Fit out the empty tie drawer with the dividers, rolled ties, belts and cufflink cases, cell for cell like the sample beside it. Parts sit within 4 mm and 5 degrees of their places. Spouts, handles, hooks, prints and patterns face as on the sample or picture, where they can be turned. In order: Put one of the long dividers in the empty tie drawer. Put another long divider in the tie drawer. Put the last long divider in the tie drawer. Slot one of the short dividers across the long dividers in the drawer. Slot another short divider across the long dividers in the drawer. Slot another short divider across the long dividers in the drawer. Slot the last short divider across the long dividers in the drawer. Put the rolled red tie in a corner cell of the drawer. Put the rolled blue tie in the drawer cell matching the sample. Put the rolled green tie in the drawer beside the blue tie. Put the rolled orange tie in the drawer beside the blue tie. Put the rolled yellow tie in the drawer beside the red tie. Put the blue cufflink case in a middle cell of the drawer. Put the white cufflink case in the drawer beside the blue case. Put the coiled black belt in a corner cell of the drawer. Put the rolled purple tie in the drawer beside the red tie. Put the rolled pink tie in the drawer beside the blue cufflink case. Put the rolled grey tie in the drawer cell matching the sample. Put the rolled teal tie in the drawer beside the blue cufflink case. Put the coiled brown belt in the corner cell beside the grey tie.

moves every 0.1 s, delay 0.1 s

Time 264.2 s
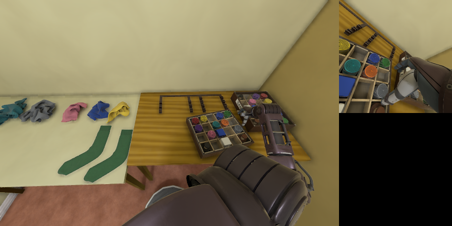C552 R605632350504600498517501599075t513495604i520583606m505583605r492534555l482533550e591600263

R491490509501493503500
R495496504
hold
R499501500
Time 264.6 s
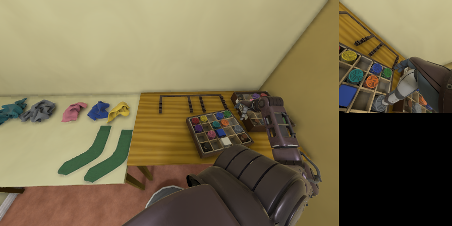C552 R601627355500600500505500600075t513495604i520583606m505583605r492534555l482533550e593597266

hold
hold
hold
hold
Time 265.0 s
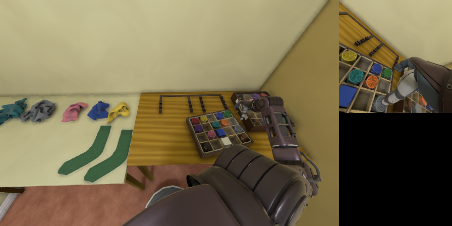C552 R601627355500600500505500600075t513495604i520583606m505583605r492534555l482533550e593597266

hold
hold
hold
hold
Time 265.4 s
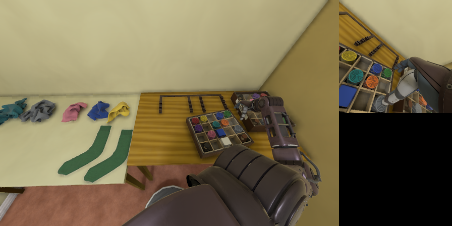C552 R601627355500600500505500600075t513495604i520583606m505583605r492534555l482533550e593597266

done
